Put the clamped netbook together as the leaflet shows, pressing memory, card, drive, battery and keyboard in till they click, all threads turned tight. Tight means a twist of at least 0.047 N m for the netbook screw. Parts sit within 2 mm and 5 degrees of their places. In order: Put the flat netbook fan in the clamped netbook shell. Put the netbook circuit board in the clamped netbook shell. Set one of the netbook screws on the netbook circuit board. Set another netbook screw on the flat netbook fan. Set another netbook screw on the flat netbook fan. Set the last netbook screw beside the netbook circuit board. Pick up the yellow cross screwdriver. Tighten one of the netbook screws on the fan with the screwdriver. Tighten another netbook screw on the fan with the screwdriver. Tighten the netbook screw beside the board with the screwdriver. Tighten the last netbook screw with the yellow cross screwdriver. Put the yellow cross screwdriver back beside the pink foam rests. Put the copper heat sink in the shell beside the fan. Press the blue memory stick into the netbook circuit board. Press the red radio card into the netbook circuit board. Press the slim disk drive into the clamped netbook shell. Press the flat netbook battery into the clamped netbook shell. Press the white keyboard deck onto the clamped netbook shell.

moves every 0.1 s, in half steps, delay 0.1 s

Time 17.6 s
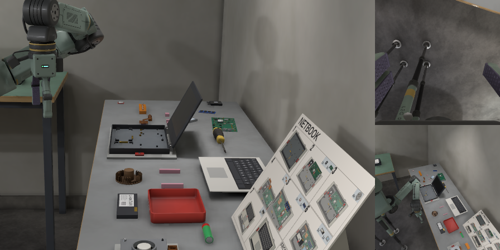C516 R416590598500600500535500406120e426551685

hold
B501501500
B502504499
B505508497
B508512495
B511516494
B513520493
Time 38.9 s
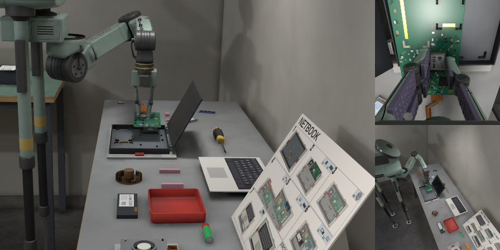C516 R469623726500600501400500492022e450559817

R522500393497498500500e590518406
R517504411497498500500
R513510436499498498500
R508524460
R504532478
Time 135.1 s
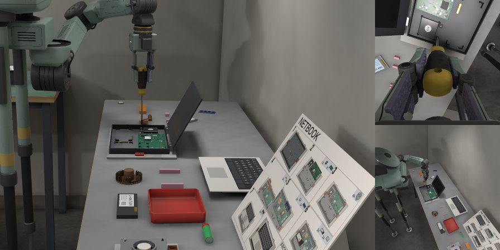C516 R467593730500600500412500453031e404551792

R501500492500418500500e506498498
R501500492500420500500e506498498
R500500490500418500500e509500499
R500500490500418500500e513506501
R500500490500418500500e512502499
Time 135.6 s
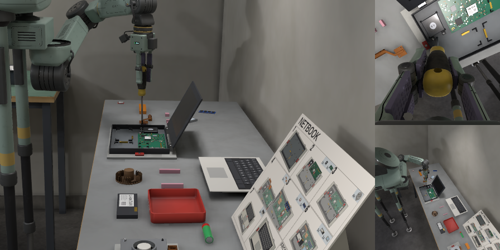C516 R467593727500600500468500405031e405550791

R503500490500418500500e512500499
R503500490500418500500e506496498
R503500493498418501500e506498498
R503500493498418501500e509500499
R500500490500418500500e505494497
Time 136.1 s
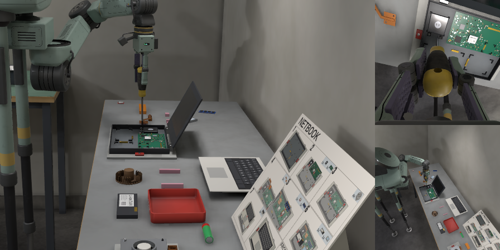C516 R468593725500600500542500409031e408550791

R500500490500418500500e508498497
R500500493500420500500e506500498
R501502492500418500500e504498499
R501504494500420500500e507502500
R501504494500418500500e503500500
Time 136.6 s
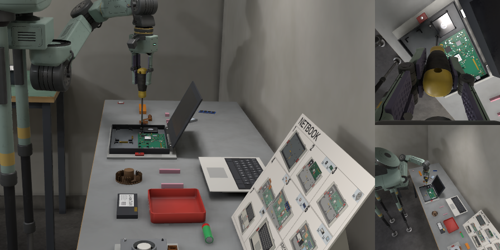C516 R468593723500600500593500462031e410549790

R500506497500424500500e503502500
R499506498500432500500e496496498
R499504498500444500500e498500501
R500504500500458500500e505510504
R500502500500478500500
